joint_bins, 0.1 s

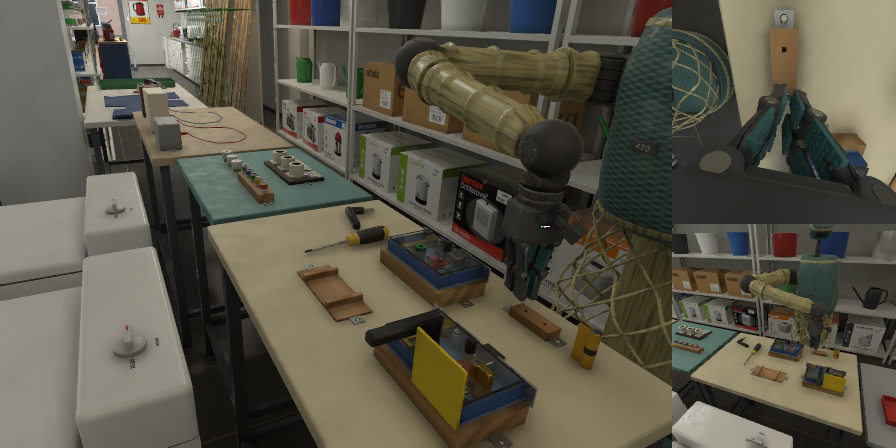R joints 95 15 79 102 92 80 11, 653 146 59, 0 1 -100, 97 -26 0, 8. Torso joints 638. Camera 1216 625 452, -38 -83 -40, -91 41 2

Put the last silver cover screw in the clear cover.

128 129 129 126 129 130 92 0 128
